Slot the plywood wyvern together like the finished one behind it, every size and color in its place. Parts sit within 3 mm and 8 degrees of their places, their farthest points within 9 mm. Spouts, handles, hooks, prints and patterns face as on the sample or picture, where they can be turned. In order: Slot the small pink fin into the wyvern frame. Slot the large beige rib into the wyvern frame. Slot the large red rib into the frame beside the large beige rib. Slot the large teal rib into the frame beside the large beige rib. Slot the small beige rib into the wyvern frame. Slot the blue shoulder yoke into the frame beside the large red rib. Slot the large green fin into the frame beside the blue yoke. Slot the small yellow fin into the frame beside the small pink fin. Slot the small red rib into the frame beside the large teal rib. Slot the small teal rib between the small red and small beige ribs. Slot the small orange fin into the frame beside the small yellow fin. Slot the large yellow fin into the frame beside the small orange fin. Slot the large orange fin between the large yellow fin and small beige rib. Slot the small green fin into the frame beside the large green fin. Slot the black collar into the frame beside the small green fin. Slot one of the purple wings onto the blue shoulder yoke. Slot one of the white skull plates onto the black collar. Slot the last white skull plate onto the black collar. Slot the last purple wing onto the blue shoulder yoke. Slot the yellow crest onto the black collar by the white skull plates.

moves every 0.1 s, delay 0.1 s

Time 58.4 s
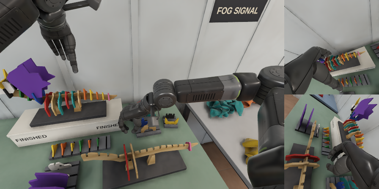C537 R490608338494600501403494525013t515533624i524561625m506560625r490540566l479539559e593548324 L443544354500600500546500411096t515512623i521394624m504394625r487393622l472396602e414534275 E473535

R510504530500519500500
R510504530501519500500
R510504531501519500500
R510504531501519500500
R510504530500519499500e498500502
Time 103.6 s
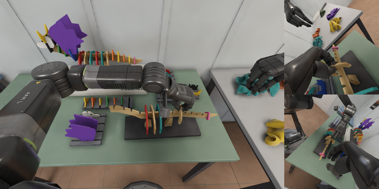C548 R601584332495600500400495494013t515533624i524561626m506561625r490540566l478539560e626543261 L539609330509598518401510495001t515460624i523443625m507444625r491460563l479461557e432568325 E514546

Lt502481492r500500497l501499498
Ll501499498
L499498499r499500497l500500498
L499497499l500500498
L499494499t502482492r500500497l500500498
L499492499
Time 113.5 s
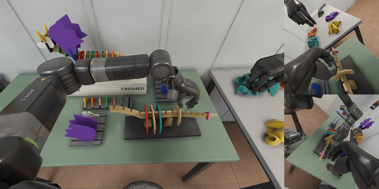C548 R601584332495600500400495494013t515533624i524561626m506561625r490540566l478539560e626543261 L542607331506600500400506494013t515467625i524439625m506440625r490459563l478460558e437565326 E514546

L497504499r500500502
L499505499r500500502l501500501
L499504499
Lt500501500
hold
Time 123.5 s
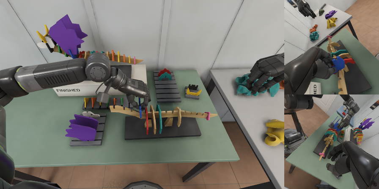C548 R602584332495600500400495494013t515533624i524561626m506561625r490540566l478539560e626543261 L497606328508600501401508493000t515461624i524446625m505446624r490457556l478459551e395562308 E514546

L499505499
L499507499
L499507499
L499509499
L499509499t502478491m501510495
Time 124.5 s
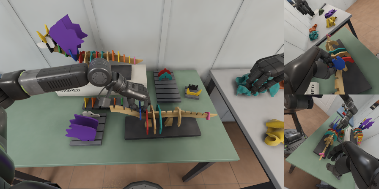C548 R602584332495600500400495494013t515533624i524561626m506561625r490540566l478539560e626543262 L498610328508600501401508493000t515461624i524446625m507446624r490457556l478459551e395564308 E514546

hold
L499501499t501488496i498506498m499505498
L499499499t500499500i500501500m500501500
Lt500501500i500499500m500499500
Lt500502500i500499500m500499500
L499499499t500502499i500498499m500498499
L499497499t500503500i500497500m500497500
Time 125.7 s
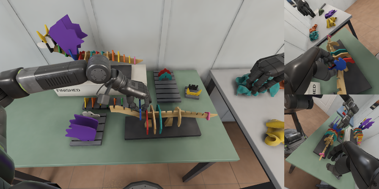C548 R602584332495600500400495494013t515533624i524561626m506561625r490540566l478539560e626543261 L498606328507600500400507494011t515466624i525441625m507440624r490458558l478459553e396562309 E514546

L509497499500501501500m500499501r500503504l501501504
L506501500r500502503l500500502
L501504500r500502503l500500502
L498505499r500500502l500500502
L497505499
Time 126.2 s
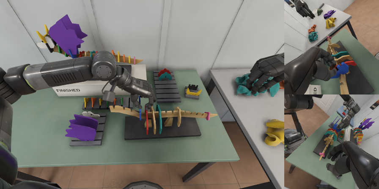C548 R601584332495600500400495494013t515533624i524561626m506561625r490540566l478539560e626543261 L501606328506600500400506495012t515466624i524440625m507439626r490461564l478461557e398563311 E514546

L498506499r500499501l500500502
L498506499r500499501
L499506499t500501501r500499501l501500501
hold
Lt501502501
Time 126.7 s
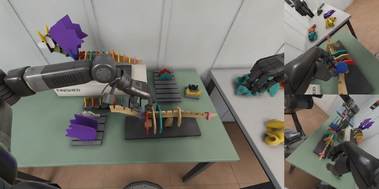C548 R602584332495600500400495494013t515533624i524561626m506561625r490540566l478539560e626543262 L500607329506600501400506494012t515466624i524440625m507439626r490460566l479461560e398563311 E514546

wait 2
L499503499
L499502499t500502501
L498502499t500503501
hold
L497504499
L498505499
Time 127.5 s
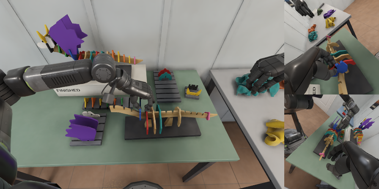C548 R601584332495600500400495494013t515533624i524561626m506561625r490540566l478539560e626543262 L500607328506600500400506494011t515466624i524440625m507439626r490460566l479461560e398563310 E514546

L498505499t500504501
L499505499
Lt500504501
hold
Lt500503501
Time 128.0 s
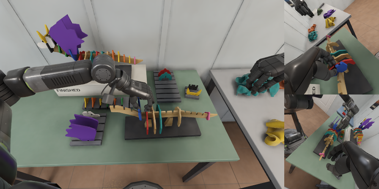C548 R602584332495600500400495494013t515533624i524561626m506561625r490540566l478539560e626543262 L500608328506600501400506494013t515467624i524440625m507439626r490460566l479461560e398564310 E514546

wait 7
L499504499t500503500
L500506499
L500508499
L500510499t500502501
L500512499
hold
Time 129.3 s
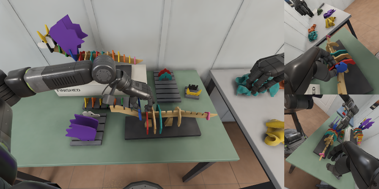C548 R602584332495600500400495494013t515533624i524561626m506561625r490540566l478539560e626543262 L500609329506600501400506494013t515467624i524440625m507439626r490460566l479461560e398564311 E514546

hold
Lt500502501
hold
hold
L500499499e501496501
L500489499
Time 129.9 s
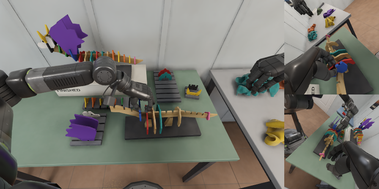C548 R602584332495600500400495494013t515533624i524561626m506561625r490540566l478539560e626543262 L500609328505600501400505494013t515467625i524440625m507439626r490460566l479461560e398564311 E514546

L500473500
L497462500t500499500
L491467504502500500500
L483481510504500500500
L473497518505501500500
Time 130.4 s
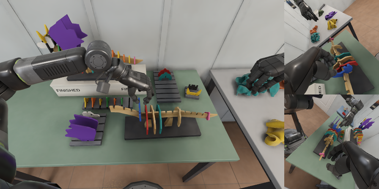C548 R601584332495600500400495494013t515533624i524561626m506561625r490540566l478539560e626543261 L497596331506600503400506495014t515468625i524440625m507439626r490460566l479461560e396558309 E514546

L465510525506501500500
L461519527507500500500
L460522527507500500500
L461523527507500500500e482503480
L461523527507501501500e485500483
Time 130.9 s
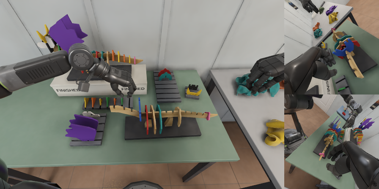C548 R602584332495600500400495494013t515533624i524561626m506561625r490540566l478539560e626543261 L478605345506599515400506496013t515468625i524440625m507439626r490460566l479461560e385561299 E514546

L461524528508501501500
L461524528508500501500
L462524526507500500500
L463526525507501500500
L469530521507501500500
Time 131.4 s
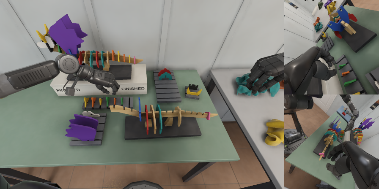C548 R602583332495600500400495494013t515533624i524561626m506561625r490540566l478539560e626543261 L457618360505596527400506498013t515468625i524440625m507439626r490460566l479461560e380563292 E514546

L477532516507500501500
L487528508505500501500
L495520503503500500500
L499510500502500500500
hold
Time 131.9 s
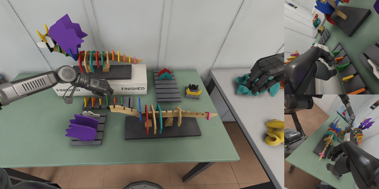C548 R602583332495600500400495494013t515533624i524561626m506561625r490540566l478539560e626543261 L451631365505594534400506499013t515468625i524440625m507439626r490460566l479461560e380567290 E514546

hold
hold
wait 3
L501499498
hold
hold
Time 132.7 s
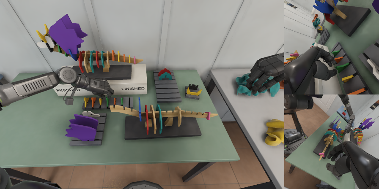C548 R602583332495600500400495494013t515533624i524561626m506561625r490540566l478539560e626543261 L451631365505594535400506499013t515468625i524440625m507439626r490460566l479461560e380567290 E514546

hold
L501506499
L501514499499500500500
L501517499
L500514499t500495500i500501501m499503500
L500509498t500493500i500503501m499506500
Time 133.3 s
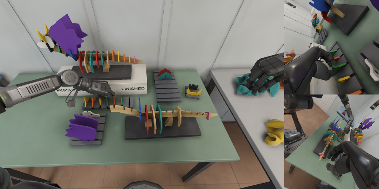C548 R602583332495600500400495494013t515533624i524561626m506561625r490540566l478539560e626543261 L451637365505594534400506499013t515467625i524440625m507439626r490460566l479461560e382569291 E514546

L500504499t500493499i500504500
L500500499t500493499i500506499m500506499
L500497499t500497499i500506499m500501499
L500494499i500504500
L500489499t501489497i499503499m500505498l500500499
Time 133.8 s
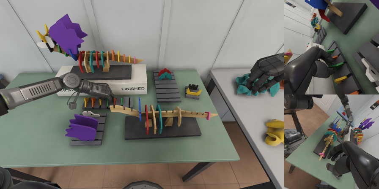C548 R602583332495600500400495494013t515533624i524561626m506561625r490540566l478539560e626543261 L451638365505594534400506499004t515462625i524445626m506444626r490460566l479461560e382570291 E514546

L500478499t502480493i498506497m500509496r500500497l500500497e497489499
L502468497t503474489i497510495m499512494
L509460490r500500497
L517458482i498512495m499512494r500500497l501500498
L523457476500499500500l501499498
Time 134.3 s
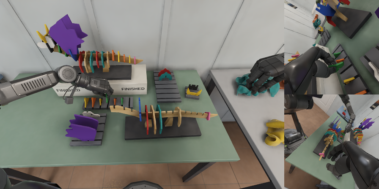C548 R602584332495600500400495494013t515533624i524561626m506561625r490540566l478539560e626543261 L454624362505594534400506499000t515459624i523444625m506444625r490460563l479460557e379563289 E514546

L528461471t502477490r500500497l501499498
L531463468r500500497l500500498
L532464467
L531463467r500499497l500500498
L531464467500499500500
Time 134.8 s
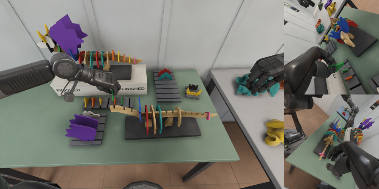C548 R602584332495600500400495494013t515533624i524561626m506561625r490540566l478539560e626543262 L469604347504594534400505498000t515460624i524444625m507444625r491460559l479460554e379559290 E514546

L532465467e508490514
L532467467r499499499l500499499
L529476469
L525488473
L518505480t503477490r500499499l500499499
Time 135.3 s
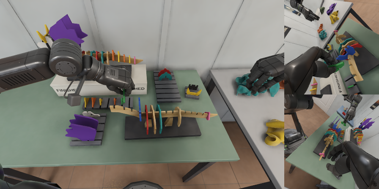C548 R602584332495600500400495494013t515533624i524561626m506561625r490540566l478539560e626543262 L485589331504594535400505497000t515460624i524444625m507444625r490458557l478459552e385555299 E514546

L511519487
L504525494
L501521497
L499512499
hold
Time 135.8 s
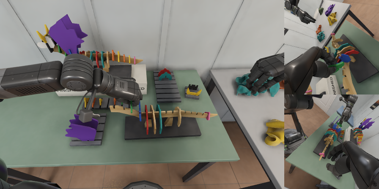C548 R602584332495600500400495494013t515533624i524561626m506561625r490540566l478539560e626543262 L489598326504594534400505497000t515460624i524444625m507444625r490458556l478458551e386560300 E514546

hold
L500499499500499500500
hold
hold
hold
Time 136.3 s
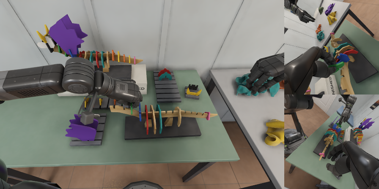C548 R602584332495600500400495494013t515533624i524561626m506561625r490540566l478539560e626543262 L489599327504594534400505496000t515460624i524444625m507444625r490458556l478458551e386560300 E514546

L498500500500501498500
L497502500500501497500
L497504500
L499505499
L499505499
